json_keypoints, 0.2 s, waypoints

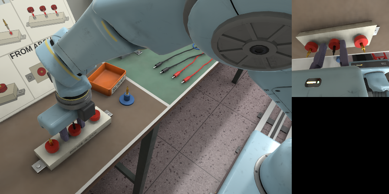R 516 230 46, 0 0 -100, 4 -100 0, 37. Camera 232 410 490, 37 -58 -72, -78 -62 11
{"arm": {"points": [516.5, 229.7, 165.6, 515.2, 258.7, 45.8, 517.7, 201.8, 45.5]}}

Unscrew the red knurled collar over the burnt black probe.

{"arm": {"points": [516.4, 230.0, 165.7, 515.9, 245.3, 45.8, 517.2, 216.3, 45.7]}}
